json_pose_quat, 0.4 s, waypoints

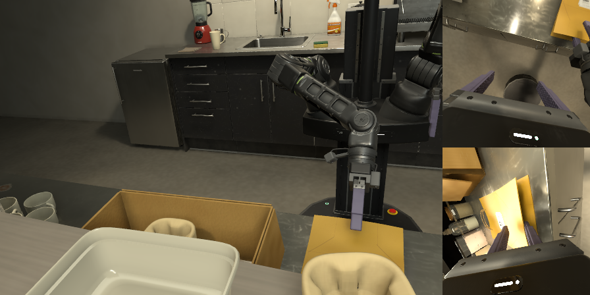R 747 14 859, 71 0 -71, -71 0 -71, 40. L 548 231 1030, 0 0 -100, 0 -100 0, 110. Camera 1474 30 1433, -81 -38 -43, -37 92 -11
{"right": {"position": [0.747, 0.014, 0.859], "rotation": [0.270, -0.655, 0.652, -0.270], "gripper": 0.040}, "left": {"position": [0.548, 0.231, 1.030], "rotation": [0.000, 1.000, 0.000, -0.001], "gripper": 0.110}}

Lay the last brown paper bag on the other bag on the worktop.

{"right": {"position": [0.711, 0.014, 0.868], "rotation": [0.274, -0.653, 0.651, -0.275]}}
